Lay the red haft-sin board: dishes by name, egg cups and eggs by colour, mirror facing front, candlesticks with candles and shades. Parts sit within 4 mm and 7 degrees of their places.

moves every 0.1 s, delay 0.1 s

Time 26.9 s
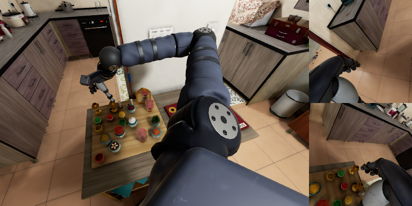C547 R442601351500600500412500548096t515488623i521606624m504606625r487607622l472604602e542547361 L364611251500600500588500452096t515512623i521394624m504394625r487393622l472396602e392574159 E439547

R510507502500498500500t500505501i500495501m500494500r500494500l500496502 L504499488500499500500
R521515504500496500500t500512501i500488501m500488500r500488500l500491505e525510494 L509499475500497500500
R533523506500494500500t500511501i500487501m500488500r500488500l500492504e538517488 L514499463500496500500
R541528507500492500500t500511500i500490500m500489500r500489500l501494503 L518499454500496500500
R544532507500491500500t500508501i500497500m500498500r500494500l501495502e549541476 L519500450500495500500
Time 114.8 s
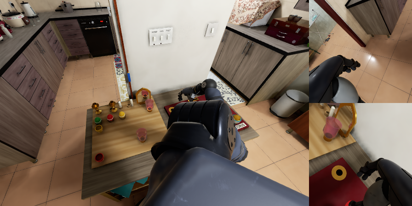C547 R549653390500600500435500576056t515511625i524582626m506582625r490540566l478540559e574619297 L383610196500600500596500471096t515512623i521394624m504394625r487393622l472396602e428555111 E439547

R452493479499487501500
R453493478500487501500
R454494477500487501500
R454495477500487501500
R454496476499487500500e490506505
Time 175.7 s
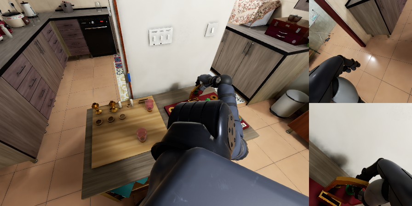C547 R576638410504595531464472589005t515536625i524555626m507556626r490542556l478542551e575618299 L383610196500600500596500471096t515512623i521394624m504394625r487393622l472396602e428555110 E439547

hold
hold
R497503500500503500500
R495507501500505501500
R497507500
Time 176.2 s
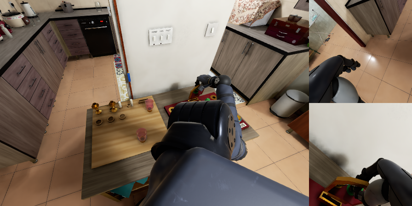C547 R575639411504595531467472590005t515536625i524555626m507556626r490542556l478542551e574618299 L383610196500600500596500471096t515512623i521394624m504394625r487393622l472396602e428555110 E439547

R499505498
R501503496
R502502494
R500501495500501499500
R498501497499501499500
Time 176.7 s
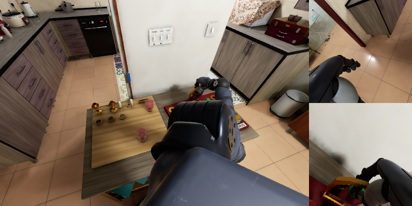C547 R575642409504595531468472591005t515536625i524555626m506556626r490542556l478542551e573620297 L383610196500600500596500471096t515512623i521394624m504394625r487393622l472396602e428555110 E439547

R496501504494500500500
R496501512490500500500
R501501517488500503500
R506502517487500505500
R505500510492500504500
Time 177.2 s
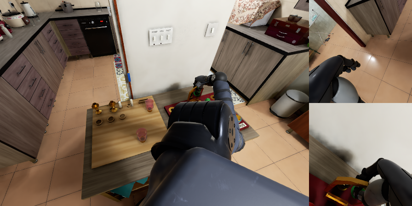C547 R574643414502599515469486594005t515536625i524555626m507556626r490542556l478542551e575616305 L383610196500600500596500471096t515512623i521394624m504394625r487393622l472396602e429555110 E439547

hold
R500498499
hold
R500499500
R500505502499500500500
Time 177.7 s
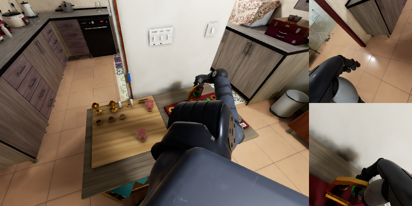C547 R575643415500599511470489595005t515536625i524555626m506556626r490542556l478542551e575613311 L384610196500600500596500471096t515512623i521394624m504394625r487393622l472396602e429555111 E439547

R501510503498500500500
R501507502
hold
hold
hold
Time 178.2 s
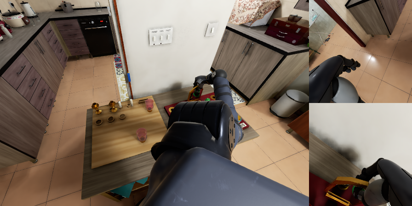C547 R575646416500600509470491595005t515536625i524555626m507556626r490542556l478542551e575613312 L383610196500600500596500471096t515512623i521394624m504394625r487393622l472396602e428555110 E439547

R500500500
R500501500499500500500t502510497i498494498m500495498
Rt501500500i500499500m500499500
Rt500498500i500502500m500502500
Rt500497500i500503500m500503500
Rt500497500i500505500m500504500
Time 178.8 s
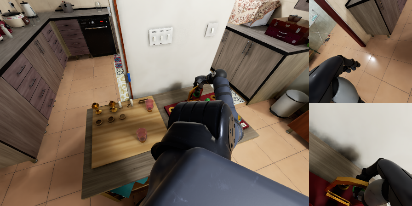C547 R575646416500600508470492595008t515534625i525556626m507557626r490542556l478542551e575612313 L383610196500600500596500471096t515512623i521394624m504394625r487393622l472396602e428555111 E439547

Rt500493500i500509500m500507500r500499502l500499501
Rt500486500i500516500m500514500r500497503l500500503
Ri499514499m500513499r500499506l500499504
Rr500499504l501497504
Rt500498500r500500503l501498505
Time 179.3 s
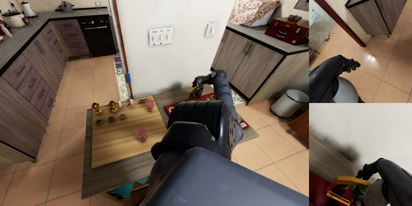C547 R575647416500600508470492595035t515522625i524572626m507571626r490540560l478541554e575612313 L383610196500600500596500471096t515512623i521394624m504394625r487393622l472396602e428555110 E439547

Rr500500502
Rr500500502
R496495499r500500502l500500502
R489486496500499500500i500499500r500500502
R477483490500497500500r500500502
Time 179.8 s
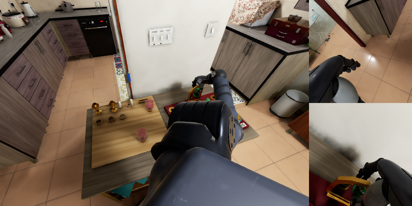C547 R574646416499600508470492595040t515519625i523575625m507574625r490540564l479539559e575612312 L383610196500600500596500471096t515512623i521394624m504394625r487393622l472396602e428555110 E439547

R463485485500495500500
R453490482499494500500
R449495482498494500500
R448499483499494500500e489512495
R448501484499494501500
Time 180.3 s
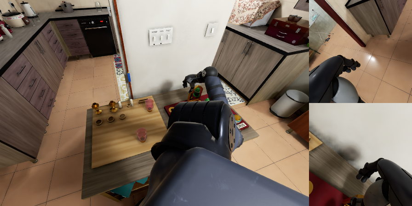C547 R554639408499600507461493592040t515519625i523574625m507574625r490540566l478539560e574616308 L383610196500600500596500471096t515512623i521394624m504394625r487393622l472396602e428555111 E439547

R448501485499494501500
R448502486499494500500
R447502487499493500500
R447502488499493500500
R447502490499494500500
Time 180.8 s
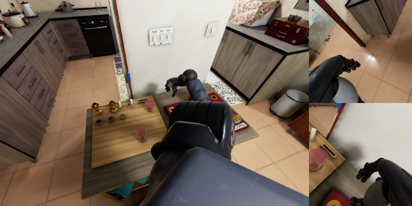C547 R524640399499600506451494587040t515519625i523574625m507574625r490540566l478539560e567621308 L383610196500600500596500471096t515512623i521394624m504394625r487393622l472396602e428555111 E439547

R447502491499494500500
R446502492499494500500
R446502493499494500500
R446502495499494500500
R446503496499494500500
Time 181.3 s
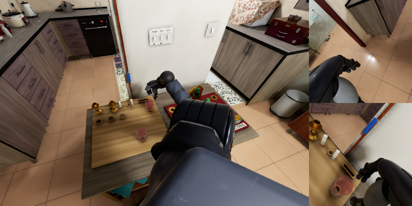C547 R494641394499600504441496581040t515519625i523574625m507574625r490540566l478539560e556623316 L383610196500600500596500471096t515512623i521394624m504394625r487393622l472396602e428555111 E439547

R446503497499493500500
R446502498499493500500
R446502499499494500500e462500515
R446502501500494501500
R446504502500494501500
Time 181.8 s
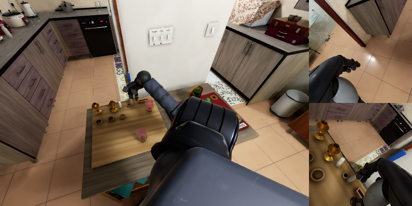C547 R464643393500600501432499573040t515519625i523574625m507574625r490540566l478539560e538623327 L383610196500600500596500471096t515512623i521394624m504394625r487393622l472396602e428555110 E439547

R446506503499494500500
R447509503499494500500
R449513504500494500500
R458516504500496500500
R473518503500497501500
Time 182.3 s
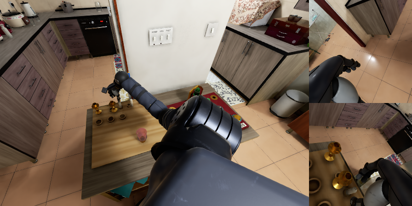C547 R435647395500600500423500564040t515519625i523574625m507574625r490540566l478539560e515619333 L384610196500600500596500471096t515512623i521394624m504394625r487393622l472396602e429555110 E439547

R488515502
R497508500
hold
hold
hold
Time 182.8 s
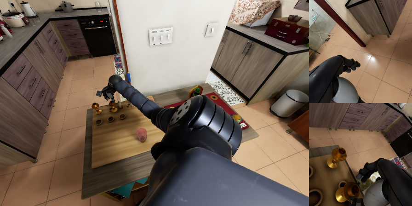C547 R427653395500600500422500562040t515519625i523574625m507574625r490540566l478539560e508618333 L383610196500600500596500471096t515512623i521394624m504394625r487393622l472396602e428555110 E439547

hold
hold
R501500501
hold
hold
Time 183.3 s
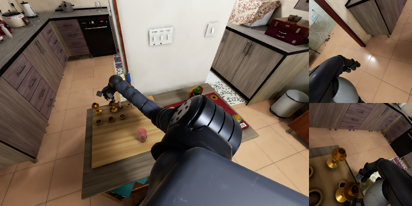C547 R427653395500600500422500562040t515519625i523574625m507574625r490540566l478539560e509619333 L383610196500600500596500471096t515512623i521394624m504394625r487393622l472396602e428555110 E439547

hold
R500506500
R500512500
R501514500
R500511500
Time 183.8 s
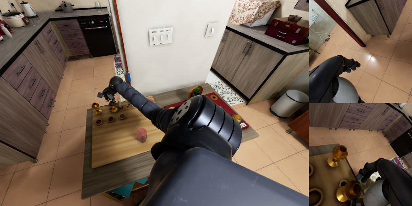C547 R427657396500600500422500562040t515519625i523574625m507574625r490540566l478539560e508619333 L384610196500600500596500471096t515512623i521394624m504394625r487393622l472396602e428555111 E439547

R500506499
R500502500
hold
hold
Rt500506499i500496500m500496500
Rt500513499i500488500m500489500
